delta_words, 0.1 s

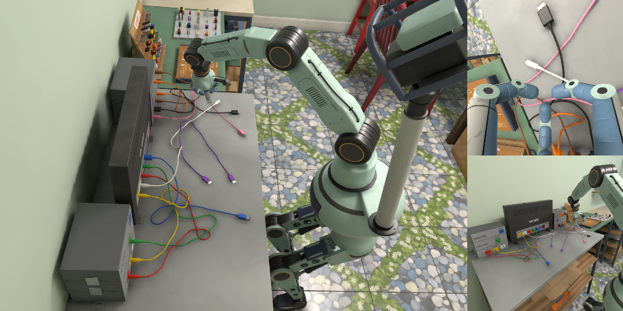R -4 1050 1298, 18 95 27, -71 31 -63, 22, tips 0 -19 132, 16 9 133, -17 10 133. Base. Camera 1123, 7 73 68, 100 -9 0

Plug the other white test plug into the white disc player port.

R right 4 down 12 away 3 tipaway 4 ccw 5 tipright 6t500500500i500500500m500500500 B500500500
